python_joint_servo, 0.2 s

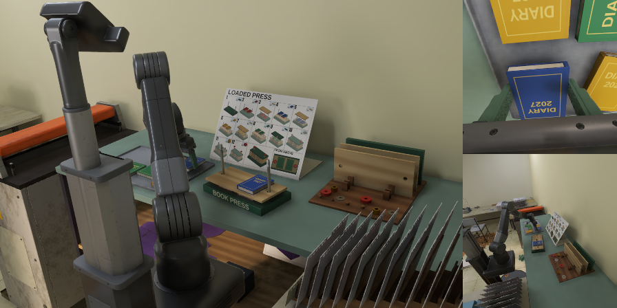R joints -50 47 76 -15 48 59, 530 392 36, 25 0 -97, 0 100 0, 73. Torso joints 422. Base. Camera -685 -765 760, 73 56 -39, 59 -81 -7
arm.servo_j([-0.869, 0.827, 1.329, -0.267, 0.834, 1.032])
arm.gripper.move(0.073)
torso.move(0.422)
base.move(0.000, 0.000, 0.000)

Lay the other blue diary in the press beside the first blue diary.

arm.servo_j([-0.862, 0.754, 1.341, -0.262, 0.887, 1.018])
arm.gripper.move(0.063)
